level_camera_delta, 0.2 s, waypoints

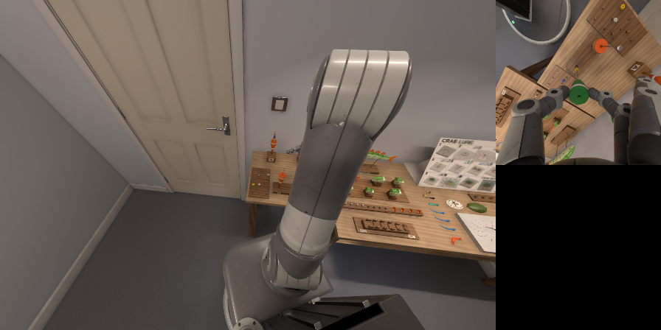R 288 616 515, -2 100 4, -48 -4 88, 31, tips 0 -28 176, 30 107 171, 0 27 178, -30 100 175. Camera 871, 0 77 64, 100 0 0

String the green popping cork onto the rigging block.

R500505500500500500485t500506498i500500499m500491497r500500500
